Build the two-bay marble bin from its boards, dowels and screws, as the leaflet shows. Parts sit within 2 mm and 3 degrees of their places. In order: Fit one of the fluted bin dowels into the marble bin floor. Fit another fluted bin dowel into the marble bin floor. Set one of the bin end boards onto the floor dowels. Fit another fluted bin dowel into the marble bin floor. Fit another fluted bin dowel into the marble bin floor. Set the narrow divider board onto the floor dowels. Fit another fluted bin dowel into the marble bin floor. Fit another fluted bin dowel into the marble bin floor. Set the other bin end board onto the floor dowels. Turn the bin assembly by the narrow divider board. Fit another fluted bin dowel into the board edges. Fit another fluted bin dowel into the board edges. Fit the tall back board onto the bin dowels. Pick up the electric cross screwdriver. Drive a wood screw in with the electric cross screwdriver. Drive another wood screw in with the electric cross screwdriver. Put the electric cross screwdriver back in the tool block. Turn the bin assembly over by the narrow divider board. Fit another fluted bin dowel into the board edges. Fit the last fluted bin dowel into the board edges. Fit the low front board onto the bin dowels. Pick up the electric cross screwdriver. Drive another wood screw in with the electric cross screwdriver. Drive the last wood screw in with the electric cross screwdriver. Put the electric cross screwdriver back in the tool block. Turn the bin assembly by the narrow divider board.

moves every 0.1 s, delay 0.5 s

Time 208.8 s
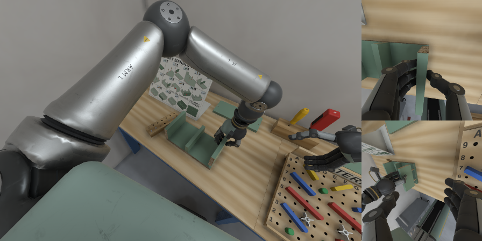C550 R605604301442577527558563448097t500441645i523556647m500556647r477557647e639537205 L551633326491599508575512435011t500516643i523487646m500487646r477487647e491524330

L498504500
L498504500
hold
hold
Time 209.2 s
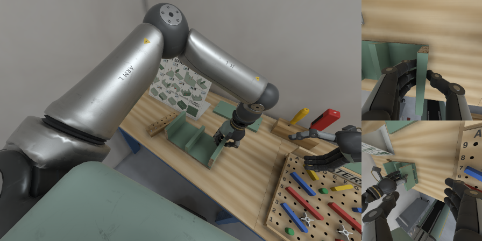C550 R605604301442577527558563448097t500441645i523556647m500556647r477557647e639537205 L551635327492599508576511435011t500516643i523487646m500487646r477487647e492525331

hold
L498505500
L498508500
L498509500
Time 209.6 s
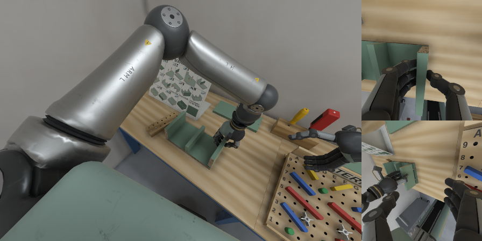C550 R605604301442577527558563448097t500441645i523556647m500556647r477557647e639537206 L551635327492599508576511436011t500516643i523487646m500487646r477487647e492526331

L498510500
L498512500t500468481m500521490r500521490
L498513500
L498515500
L498516500
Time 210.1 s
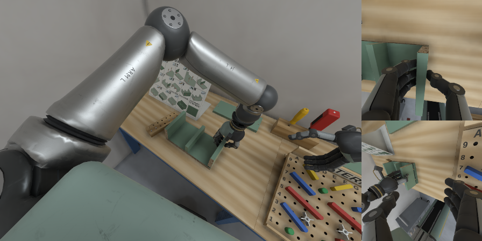C550 R605604301442577527558563448097t500441645i523556647m500556647r477557647e639537206 L551636327492599508576511436011t500516643i523487646m500487646r477487647e492527331

L498517500
L498518500
hold
hold
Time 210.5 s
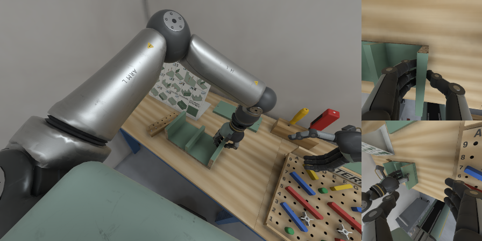C550 R606604302442577527558563448097t500441645i523556647m500556647r477557647e639537206 L551638327492599508576511436011t500516643i523486646m500487646r477487646e493528331

L498508500t500476488i500517494m500516494r500516494
L499501499500501500500t500491497i500506498m500506498r500506498
L499500499t500501500i500501500m500501500r500501500
L499498499500499499500i500500499m500499500r500499500
